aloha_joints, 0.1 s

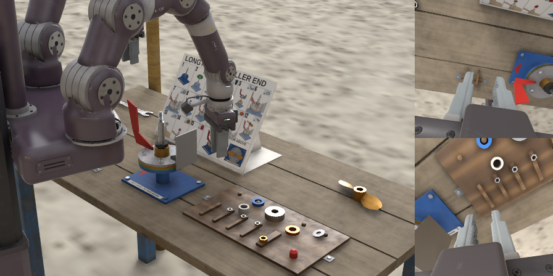R joints -17 29 44 79 1 29 24, 441 -67 180, 0 1 -100, -12 -99 -1, 24. L joints 33 28 11 100 0 41 -18, 401 414 307, 0 0 -100, 26 -97 0, 30. Torso joints 857. Base. Camera -368 -1419 945, 45 79 -42, 87 -50 0
[0.584, 0.493, 0.190, 1.742, 0.002, 0.712, -0.320, 0.32, -0.305, 0.503, 0.765, 1.375, 0.015, 0.498, 0.411, 0.25, 0.857, 0.000, 0.000, 0.000]

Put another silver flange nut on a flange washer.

[0.584, 0.493, 0.190, 1.743, 0.001, 0.712, -0.320, 0.32, -0.248, 0.653, 0.805, 1.298, 0.002, 0.380, 0.173, 0.25, 0.857, 0.000, 0.000, 0.000]
